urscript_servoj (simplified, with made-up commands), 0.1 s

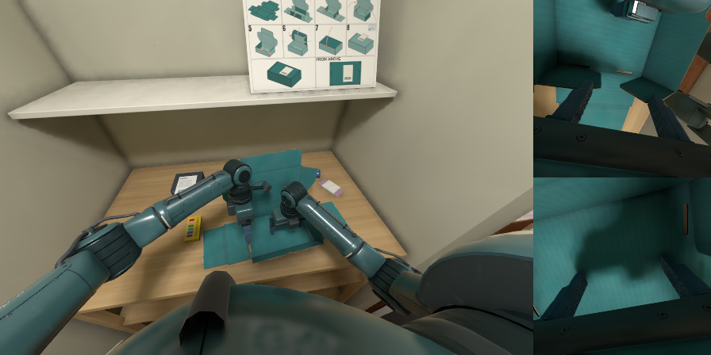R joints 19 19 -30 95 24 -98 27, 440 -177 15, 9 0 -100, 4 -100 0, 100. L joints 58 3 -72 70 67 -99 -26, 426 -29 91, -23 0 -97, -97 -3 23, 74. Torso joints 475. Base. Head -14 43. Camera 106 -19 609, 71 -17 -68, -24 -97 0
right: servoj([0.3321, 0.3295, -0.5153, 1.6585, 0.4114, -1.7058, 0.4786])
right: rq_move(23)
left: servoj([1.0133, 0.0527, -1.2560, 1.2215, 1.1625, -1.7207, -0.4578])
left: rq_move(83)
set_torso([0.475])
set_base([0.000, 0.000, 0.0000])
set_head([-0.2394, 0.7513])

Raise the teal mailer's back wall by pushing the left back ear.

right: servoj([0.3254, 0.3269, -0.5213, 1.6291, 0.4083, -1.6826, 0.4734])
right: rq_move(22)
left: servoj([1.0121, 0.0509, -1.2818, 1.2085, 1.1064, -1.6720, -0.4635])
left: rq_move(118)
set_torso([0.474])
